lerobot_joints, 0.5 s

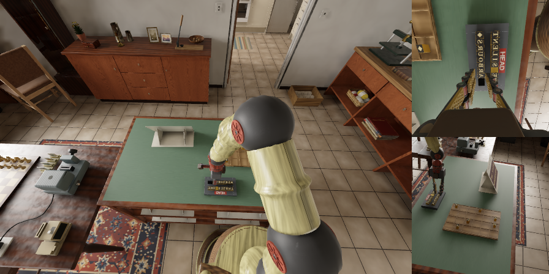R joints -33 20 28 115 -1 17 112, 394 239 56, 0 0 -100, -98 -20 0, 27. Torso joints 261. Base. Camera 49 213 943, 58 14 -81, 23 -97 0
{"j1.pos": -33.4, "j2.pos": 20.3, "j3.pos": 27.8, "j4.pos": 115.2, "j5.pos": -0.6, "j6.pos": 16.5, "j7.pos": 112.2, "grip.pos": 20, "t1.pos": 261.0, "forward.pos": 0.0, "left.pos": 0.0, "turn_left.pos": 0.0}

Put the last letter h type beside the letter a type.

{"j1.pos": -25.1, "j2.pos": 24.6, "j3.pos": 23.7, "j4.pos": 106.3, "j5.pos": -0.3, "j6.pos": 25.4, "j7.pos": 84.2, "grip.pos": 24, "t1.pos": 261.0, "forward.pos": 0.0, "left.pos": 0.0, "turn_left.pos": 0.0}
